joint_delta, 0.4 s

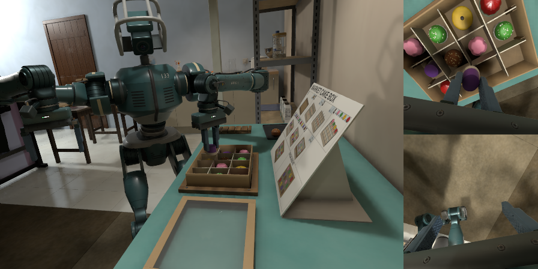R joints 120 71 -107 112 -77 96 -139, 397 -338 163, 0 0 -100, -1 -100 0, 110. L joints 89 36 -85 105 91 -95 84, 435 119 94, 0 0 -100, 24 -97 0, 30. Torso joints 264. Base. Camera 1153 -169 373, -90 32 -29, 36 93 -9

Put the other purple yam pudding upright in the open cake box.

R501500500500501500500500 L491421497424486510507499 B500500500
